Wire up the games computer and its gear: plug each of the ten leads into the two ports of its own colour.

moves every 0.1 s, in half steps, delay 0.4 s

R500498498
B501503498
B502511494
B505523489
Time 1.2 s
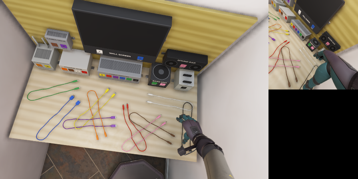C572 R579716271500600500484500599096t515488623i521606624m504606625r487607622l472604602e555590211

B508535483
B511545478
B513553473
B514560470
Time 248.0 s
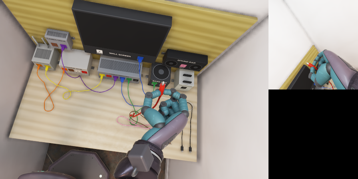C572 R522593280486535593599500515000t519537606i519556608m507545563r490543556l478542551e441634195

hold
hold
hold
hold
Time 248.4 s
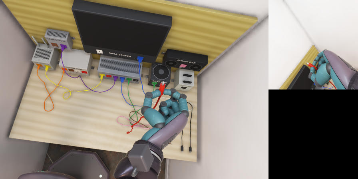C572 R522593280486535593599500515000t519537606i519556608m507545563r490543556l478542551e441634195

hold
hold
hold
hold
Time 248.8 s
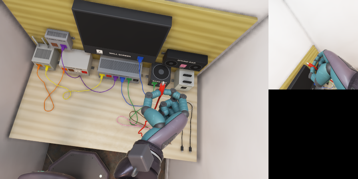C572 R522593280486535593599500515000t519537606i519556608m507545563r490543556l478542551e441634195

hold
hold
R486500511500498500500
R471502527500496500500
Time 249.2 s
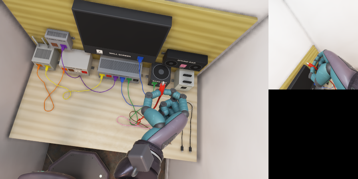C572 R522593280486535593599500515000t519537606i519556608m507545563r490543556l478542551e441634195

R446506552502492500500
R428508570502488500500
R411512586502486501500
R401514597500484502500t500516490i504485489
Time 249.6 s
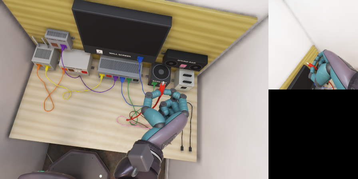C572 R522593281486535593599500515000t519537606i519556608m507545563r490543556l478542551e441634195

R395514603500484502500t499512494i503488493m500500499
R393516603500482502500t499508496i502492495r500500499
R391526597499482504500
R394542582494482508500
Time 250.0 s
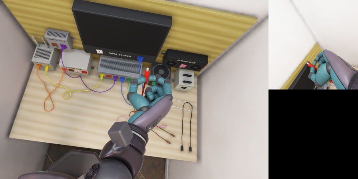C572 R512594290481534592598500520000t519537606i519556608m507545563r490543556l478542551e437634196

R407568548482482512500
R423594512471482517500
R450612471461484519500t501509495i501490494m500500501r500500501
R472620441457484520500t501511494i501489493
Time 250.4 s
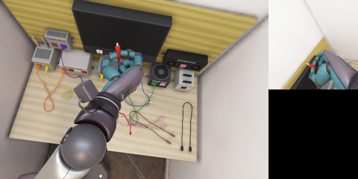C572 R495597307472534590596502529000t518536606i519556608m507545562r490543555l478542550e435633197

R488622423457484520500t501513493i502487492
R494622419457484518500t502514491i503486490
R494626421455484517500t502516490i504484489
R492626430454484515500t502518489i504483488
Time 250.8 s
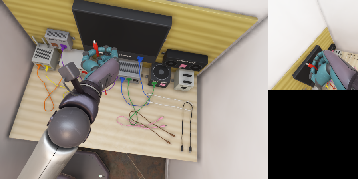C572 R481611312461542582592513537000t517536606i520556608m507545562r490543555l478542550e431633196

R488632439451484511500
R483636453452484507500
R476640469451484503500
R471642482450486497500
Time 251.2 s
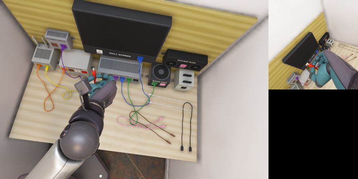C572 R478631300449554567586532539000t518537606i519556608m507545563r490543556l478542550e425632194

R470644493450486495500
R467644499451486493500
R466644504453486492500
R464644506455488492500e548502520
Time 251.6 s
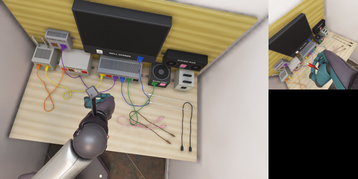C572 R476653291441566547581546536000t517537606i519556608m507545563r490543556l478542550e424632193

R462644513461492491500
R459642520469498489500
R456638531482504484500
R452634540491510479500
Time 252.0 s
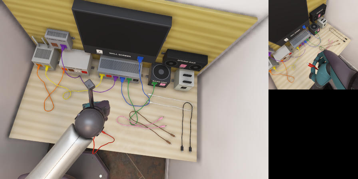C572 R470677289441577522580553529000t517537606i519556608m507545563r490543556l478542550e428633195

R448630551503518477500
R448626557510522473500
R447624562516526470500
R445622564517526467500
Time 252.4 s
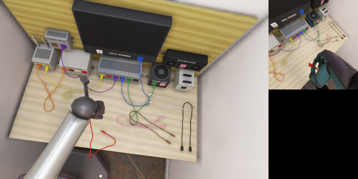C572 R465700292445583505582553521000t517537606i519556608m507545563r490543556l478542550e436633199

R442622567519526467500
R442622567519526467500e513532610
R442622569519524467500
R445620570517524467500
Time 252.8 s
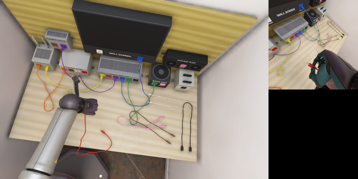C572 R457721301458590512590541513000t517537606i519556608m507545563r490543556l478542550e439634206

R450618575515522468500
R455610578514520470500
R467594580511516475500
R476576575510512481500e470580608
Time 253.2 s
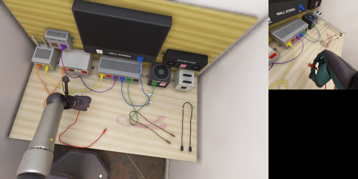C572 R449741312477594525597523503000t517537606i519556608m507545563r490543556l478542550e441639222

R488560573507508486500
R494552571506506490500t502513492i503486491r500500499
R499544574t502509495i502490494m500500499r500501499
R503538575t502507496i502491495
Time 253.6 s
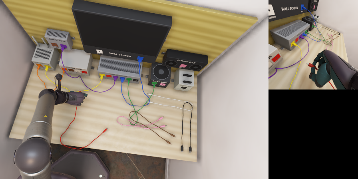C572 R442759325496594533599507493000t517537606i519556608m507545563r490543556l478542550e436650245

R506534577501502498500t501508496
R509530576
R509524566
R508518554
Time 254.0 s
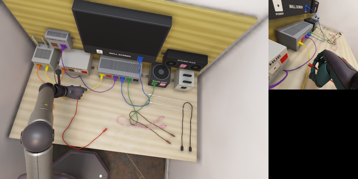C572 R440769337503593536599501489000t518537606i519556608m507545563r490543555l478542550e433662258

R505510532
hold
hold
hold
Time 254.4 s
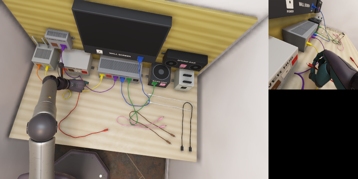C572 R441774350505593536599500488000t518536606i519556608m507545562r490544555l478542550e431672266

R502498500
Re509504502
hold
hold
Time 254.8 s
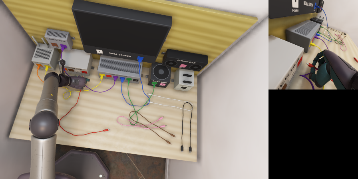C572 R442776354505593537599500488000t518536606i519556608m507545562r490544555l478542550e431675268

hold
hold
hold
hold
R501498498
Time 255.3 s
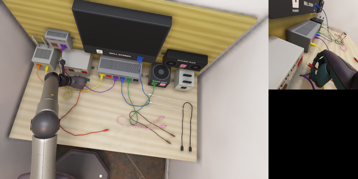C572 R442776354505593537599500488000t518536606i519556608m507545562r490544555l478542550e432675268

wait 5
R502498501496500501500
R501500506492502502500
R502500510488502503500
R501502512486504503500
R501502514486502503500
R502502516486502503500
R504502518
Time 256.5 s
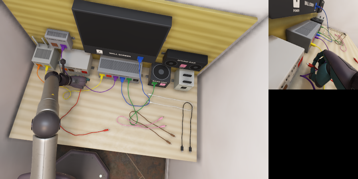C572 R442776355505594534599500488000t518536606i519556608m507545562r490544555l478542550e432676269

R504500518
hold
R501498506
hold
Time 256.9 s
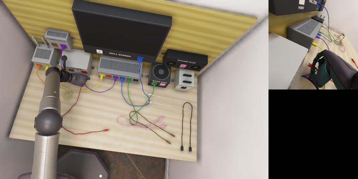C572 R442776357503596527599500486000t518536606i519556608m507545562r490544555l478542550e433680271

hold
hold
hold
hold
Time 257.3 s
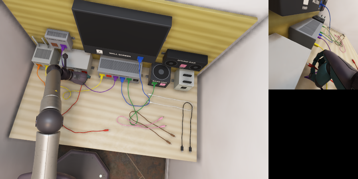C572 R442776359503597526599500486000t518536606i519556608m507545562r490544555l478542550e432683272

hold
R503498503
R502498510500502498500
R502498510501502498500
R501498506504500499500
R503496503506500499500
R502494501506500499500t501510495i501490494m500500501r500499500
R502496501506500499500t501511494i501488493
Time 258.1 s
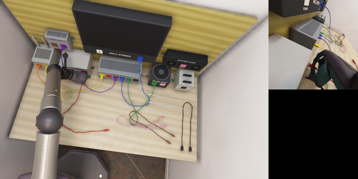C572 R442776360504597526599500486000t518536606i519556608m507545562r490544555l478542550e432684273

R502496501506500501500t502513493i502487492
R500496502508500500500t503515491i502485490
Rt503517490i499483488
R498494500508500498500t504518488i502482487
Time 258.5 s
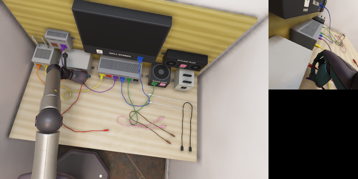C572 R442776361505596528599500486000t517536606i519556608m507545562r490543555l478542550e431684273

R502494500506500499500
R502494500506500499500i504483488
R502494500506500501500
hold
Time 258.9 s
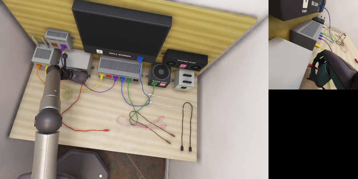C572 R442776361505595531599500486000t517536606i519556608m507545563r490543555l478542550e431683272

hold
R502496500502500500500
hold
hold
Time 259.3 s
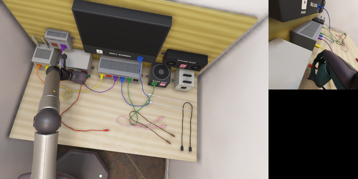C572 R442776361505594534599500486000t517536606i519556608m507545563r490543555l478542550e431682272

R503496503
R504496507
R505496511500498500500
R505496513
R505496513
R505496513
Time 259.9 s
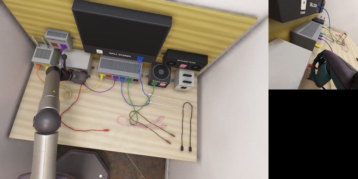C572 R442776361505594535599500486000t517536606i519556608m507545563r490543555l478542550e431682272

hold
hold
hold
R503498505t503514492i503486491
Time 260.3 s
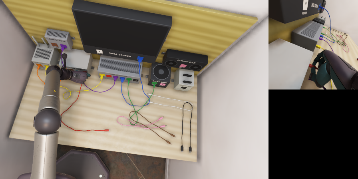C572 R443776363505594535599500486000t516537606i519556608m507545563r490543555l478542550e431683272

R503498503t501505498i501495498
R502498501500498500500t500499500i500501500
Rt500497500i499503500
R502500500t500495500i499505500
Rt502494501i499507499m500499505r500498504l501498503
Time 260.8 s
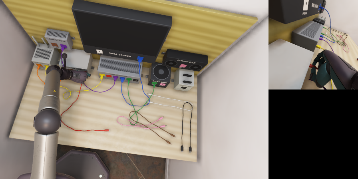C572 R443776363505594535599500486000t515536606i519556608m507545563r490543555l478542550e431683273

R501498494i499505499m500499506r500499504l501497504
R501496494t502500500i500502499m500500506r500498507l500499504
R502486489t501502500i500499500m499500506r500499504l500499503
R500476484m499499505
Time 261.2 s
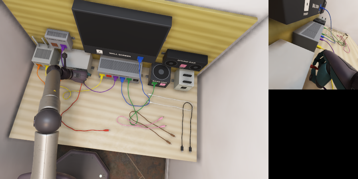C572 R443776364505594535599500487005t515532606i518560609m507545563r490543556l478542550e431683273

R499466471r500500502l500500502e510466481
R496462458m500500502l500500502
R494460440r500500502
R492456422r500500502l501500502
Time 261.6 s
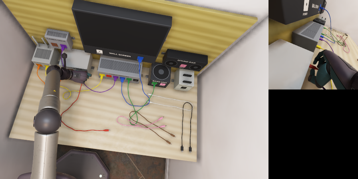C572 R443775363505594535599500487007t517531606i518563608m506544571r490540562l478540555e431682272

R489452408
R489448398e505416435
R490446394l500500501e506418431
R490446394e506422427
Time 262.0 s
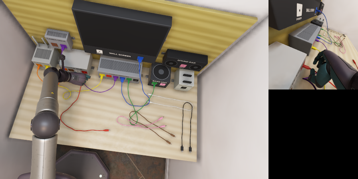C572 R442769356505594535599500487006t517532606i518563608m506543574r490540564l478539557e432675268

R491450401e502432430
R492456412
R492466430
R495476450
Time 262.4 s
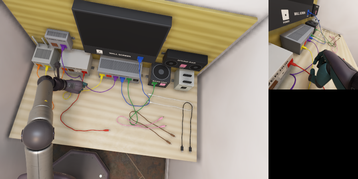C572 R440761340505593535599500487006t517532606i518563608m506543574r490540566l479539559e433662258

R497486470
hold
hold
hold
